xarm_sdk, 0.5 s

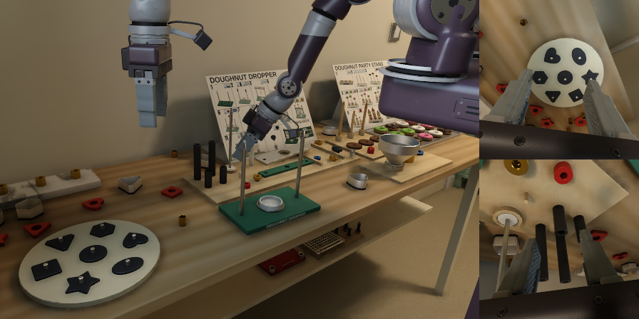R 503 143 111, 42 32 -85, -60 80 0, 47. L 406 480 297, 0 1 -100, -64 77 0, 61. Base. Camera -141 841 480, 63 -68 -38, -72 -69 3
right.set_servo_cartesian([503.2, 143.2, 111.3, 180.0, 31.9, -143.4])
right.set_gripper_position(429)
left.set_servo_cartesian([406.0, 479.7, 296.6, 179.9, 0.4, -140.4])
left.set_gripper_position(550)
base.move(0.0, 0.0, 0.0)

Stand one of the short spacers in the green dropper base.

right.set_servo_cartesian([506.0, 144.6, 100.0, 179.9, 33.0, -143.5])
left.set_servo_cartesian([406.0, 479.5, 296.5, 179.9, 0.4, -140.4])
base.move(0.2, 0.1, 0.0)
